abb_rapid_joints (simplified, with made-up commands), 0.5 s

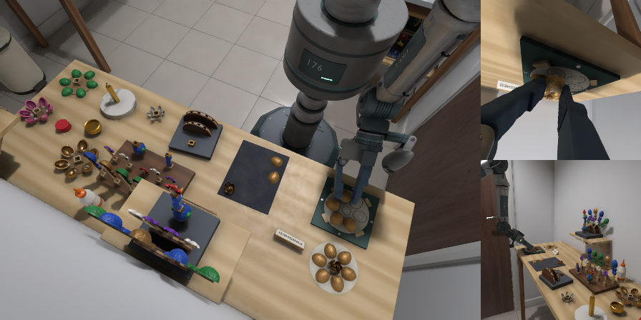R joints -30 53 130 10 -53 7, 527 243 41, 71 24 -66, -25 96 8, 26. Torso joints 244. Base. Camera 872 79 699, -40 -20 -89, -49 87 3
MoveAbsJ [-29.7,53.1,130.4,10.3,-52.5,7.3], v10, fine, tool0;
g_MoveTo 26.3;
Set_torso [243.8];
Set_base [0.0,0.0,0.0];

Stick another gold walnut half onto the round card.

MoveAbsJ [-29.5,55.0,129.6,9.7,-53.5,7.4], v30, fine, tool0;
g_MoveTo 20.0;
